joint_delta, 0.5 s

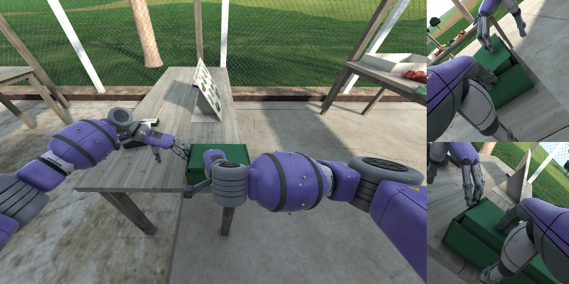R joints 91 29 -88 126 14 -89 86, 466 12 881, 22 6 -97, 96 14 23, 76, tips 15 2 124, 20 92 125, 4 92 126, -12 93 121. L joints 82 41 -52 71 108 -76 -76, 544 161 858, 0 -21 -98, 2 98 -21, 96, tips 15 12 123, 21 -105 125, 4 -98 127, -12 -106 122. Torso joints 406. Base. Head 0 43. Camera 178 0 1291, 73 0 -68, 0 -100 0

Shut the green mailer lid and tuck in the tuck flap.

R487511492515487498506498t500500500i500501500m500497499r500500500 L501500498501498500503500t500500500i500499499m501490497 B500500500
